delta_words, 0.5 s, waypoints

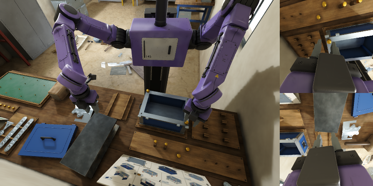R -245 522 322, 0 100 0, -99 0 10, 33. L 214 577 281, 0 100 -1, -80 0 61, 33. Base. Camera 765, -3 78 62, 100 4 0

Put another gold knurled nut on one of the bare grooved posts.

R down 1 near 1 tipaway 0 L right 10 down 141 near 79 cw 18 B500500500
